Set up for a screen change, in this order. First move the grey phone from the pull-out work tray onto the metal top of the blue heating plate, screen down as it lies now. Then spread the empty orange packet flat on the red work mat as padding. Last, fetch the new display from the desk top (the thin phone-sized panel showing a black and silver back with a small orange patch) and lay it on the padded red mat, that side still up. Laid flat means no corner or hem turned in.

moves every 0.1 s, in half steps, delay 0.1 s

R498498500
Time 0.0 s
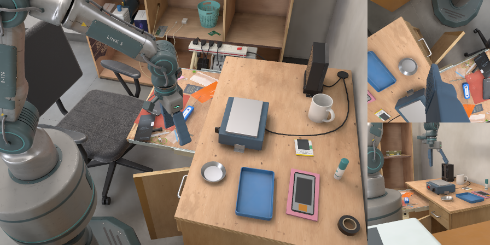C546 R477695430500600500452500588090e398578422

R498502500
R498514500e502516502
R496528501e500534500
R496544501e502546502
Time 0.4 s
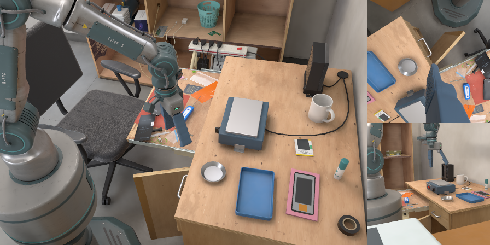C546 R477698430500600500452500588090e398581422

R498552500e506548501
R498552500e508548500
R496544501e502546502
R496540501e500544500
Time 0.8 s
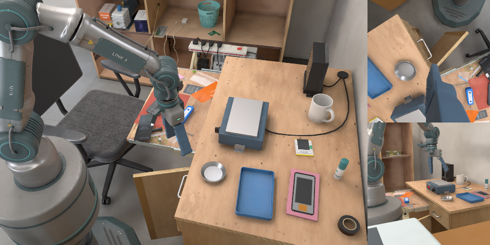C546 R477709430500600500452500588090e399591422

R496540499e502544500
R498540498e504544501
R498540500e502544502
R498536500e500544500
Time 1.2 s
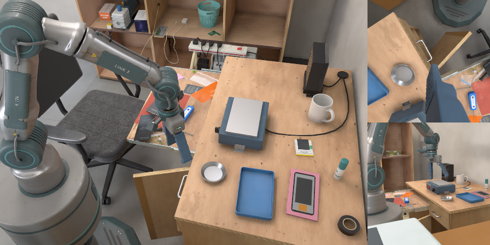C546 R477718430500600500452500588090e399600422

R498524500e496538499
R498508500
hold
hold
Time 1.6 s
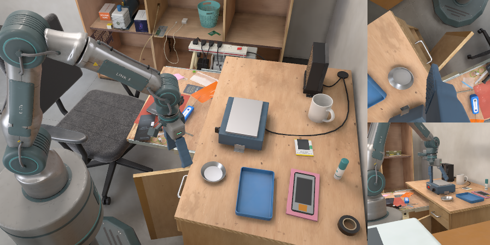C546 R477721430500600500452500588090e398604422

hold
hold
R493502514502498500500
R486506530503496497500
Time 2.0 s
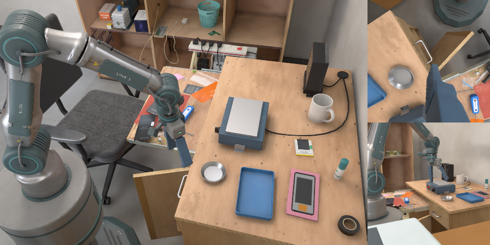C546 R476722431500600500452500587090e398604422

R476512555505494497500
R466518574507492496500
R463522589509488496500
R460524595509488494500
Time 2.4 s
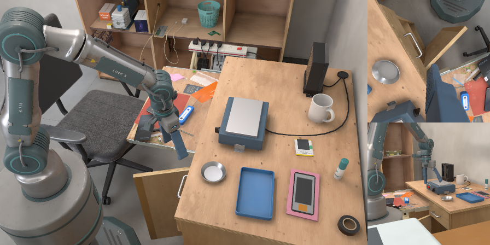C546 R471725445503600505446497584090e395604425

R459524598511488495500
R459524598511488495500
R459524598511488495500
R459526598511488495500
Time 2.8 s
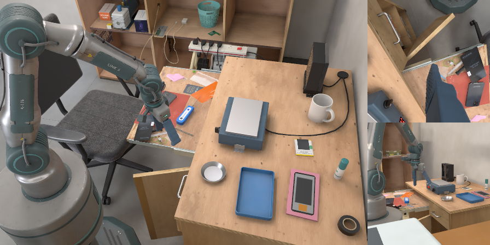C546 R463731465506599511439494579090e393604431

R459526598513488495500
R459524598513488495500
R459524598511488495500
R459524598511488495500
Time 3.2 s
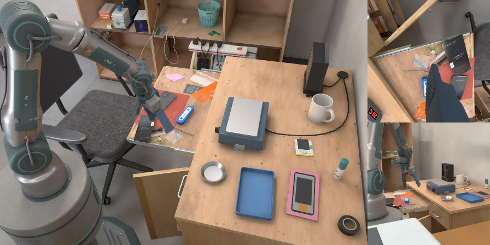C546 R454737485508598519432491573090e394605438

R461524597513488495500
R461524597513488495500
R459524598513488495500
R459524600511488495500
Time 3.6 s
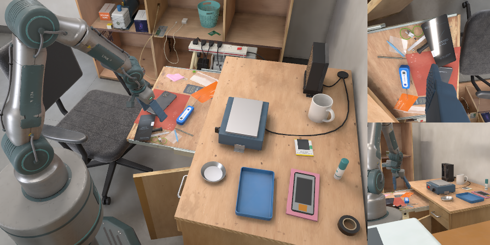C546 R446742506509596527426489566090e394608447

R459522598511486495500
R461522597512486497500
R462522593514488497500
R466520584511490495500
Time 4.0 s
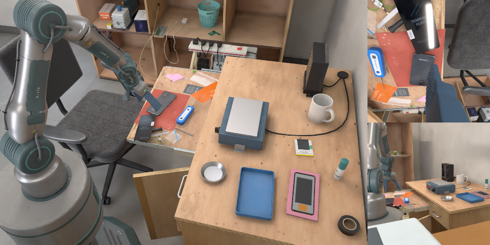C546 R438748526509594534419487558090e395612459

R474512564509492496500
R483506541506494499500
R492500518
hold
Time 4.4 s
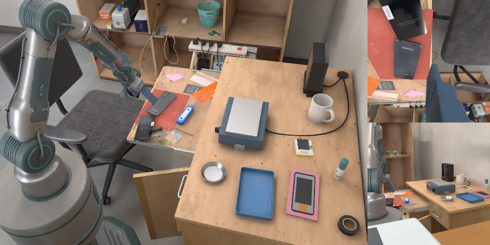C546 R434750535509592538417486554090e395615464

R500496500
R500498498502500500500
R500498498
hold
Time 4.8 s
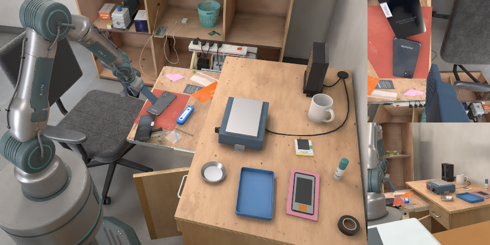C546 R434750536509592539417486554090e395615464

hold
hold
R499496496
R499494496
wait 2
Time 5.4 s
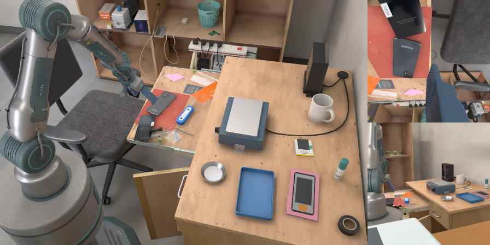C546 R434750535510592539417486554090e395615464

hold
R505506505
R514516515
R525534529
R534544539
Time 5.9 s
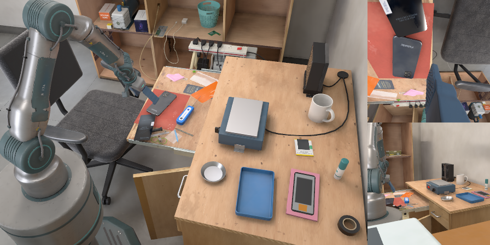C546 R437754539509592539417486554090e398618468

R540554548500502500500
R543554552
R541556552
R540554548
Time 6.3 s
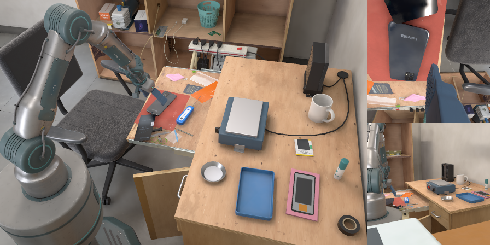C546 R445766550509592538417486554090e406630479

R534548541502502500500
R526540531
R517530521
R509524512
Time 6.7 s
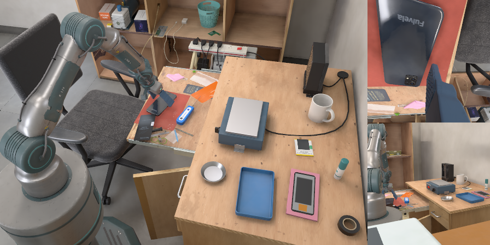C546 R451776557509592538418486555090e411640486

R506516507
R503510503
hold
hold
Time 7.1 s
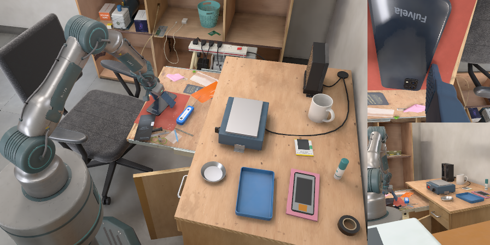C546 R452778558509592538418486555090e412643487

hold
R500502498500500500471
hold
hold
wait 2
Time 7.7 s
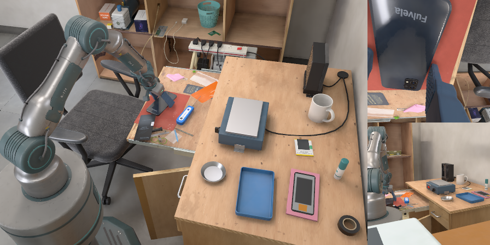C546 R452778558510592538418486555074e412643487

hold
hold
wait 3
R496494501
R496480501
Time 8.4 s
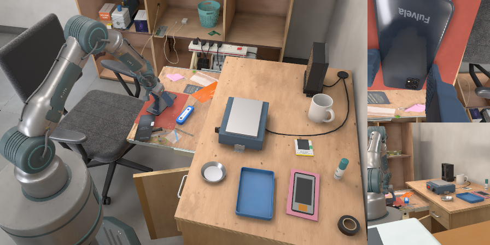C546 R452778558510592538418487555073e411643487

R500454498
R508432490
R522422479500496500500
R536424467500494500500
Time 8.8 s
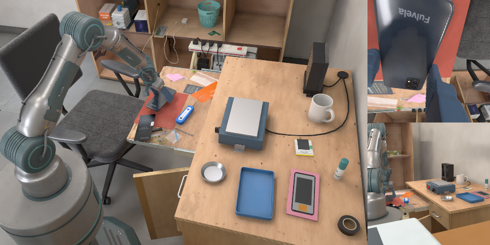C546 R454766557509592539417485554073e410636482

R552426457500494500500
R560428449500492500500
R566428446500492500500
R566428446500492498500
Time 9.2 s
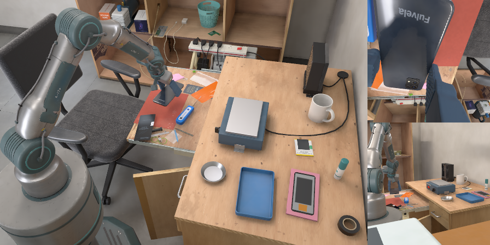C546 R466752547507592540415485550073e413628471

R566428446500492498500
R566430446498492498500
R568430446498492500500
R568434446500492500500
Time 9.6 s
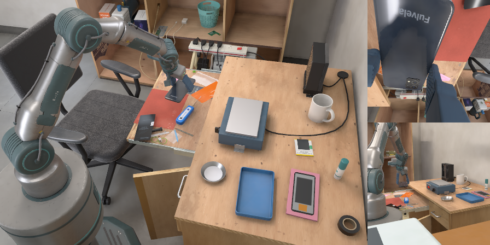C546 R480738537505592539412486545073e416624462

R571446443500492500500
R574460440500492498500
R578480437500492498500
R581494434500492500500
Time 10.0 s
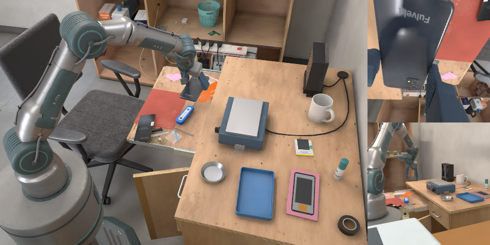C546 R496729525503592540409486539073e422626455

R583500432500494500500
R585500431500494498500
R583500434500492498500
R583502434500492498500
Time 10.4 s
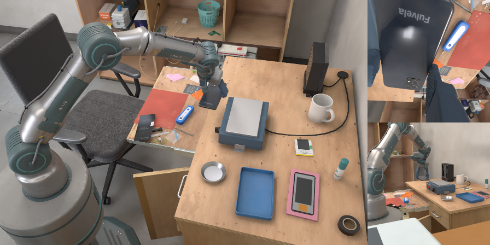C546 R514730511500592540407485534073e433633450

R583502434500492498500
R581502434500494498500
R574508438500494500500
R566514446500494500500
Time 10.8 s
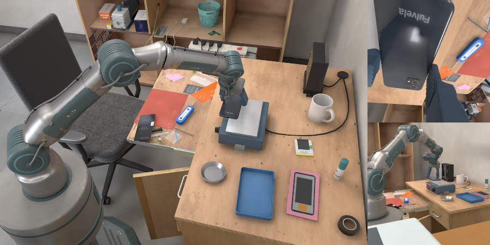C546 R531731497498592540406485529073e445645444

R548522460
R529526475
R512524489
R505518495
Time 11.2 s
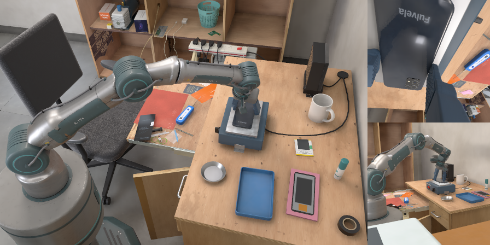C546 R539737491497592540405485528073e451655442

R500512498500500498500
R498508500
hold
R494506501
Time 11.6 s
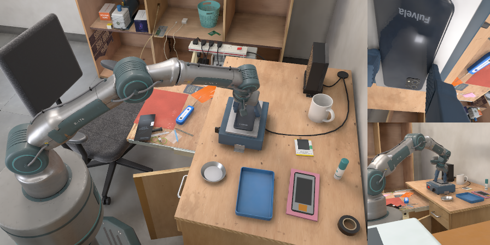C546 R540738491499592539405487528073e451655442

hold
hold
R494506501501500504514
R494506501501500504512
hold
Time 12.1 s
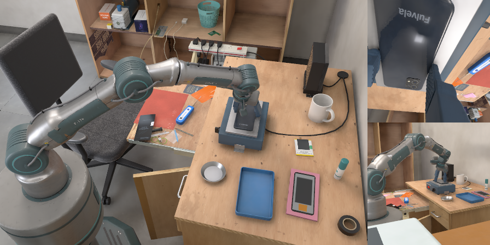C546 R540738491499592539405487528073e451655442

hold
hold
hold
hold
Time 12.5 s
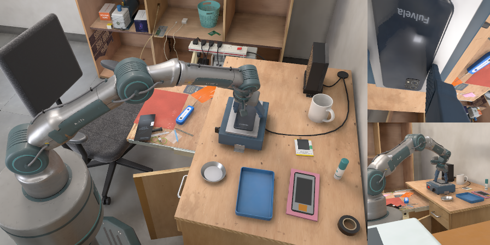C546 R539739491498592540405486528085e451656442

hold
R494496501
R493488504500502500497
R489476513500506500500
R483470522500512500494
R478474540502522498500
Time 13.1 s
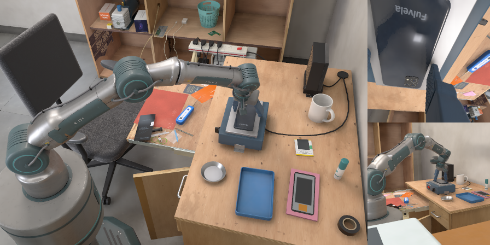C546 R538736492499592540406486530079e449652443

R475484553502532498497
R473490562502538498500
R474494564502538498497
R474498564502538498500
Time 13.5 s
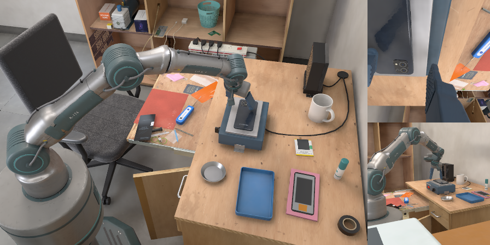C546 R534734503509591540415486551073e442643448

R474502564502538498497
R473506562502540498500
R473510562501540496497
R473512562501538496500
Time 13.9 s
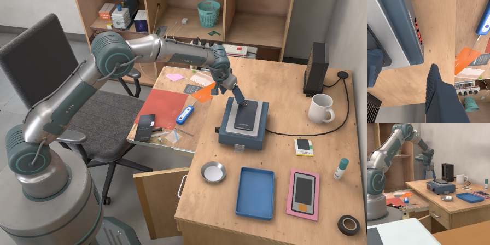C546 R529735517521591536433487573067e435638456

R473514562502538498497
R473512560502540498500
R472514558502540498497
R472514558502540498500
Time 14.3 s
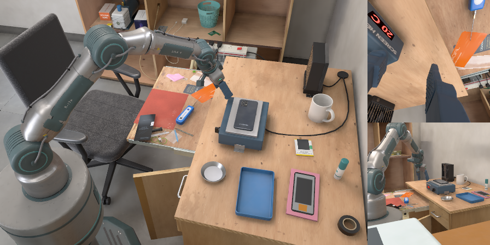C546 R523738529532590529455487589061e430639465

R474518557502540498497
R476524555502540498500
R477528552501540496497
R476532549501540496500
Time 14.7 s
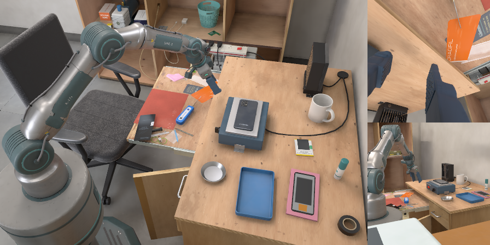C546 R518743542541589520482487597055e426644475

R476534549502540498497
R476536549502540498500
R476536549503538497497
R476536549503538495500
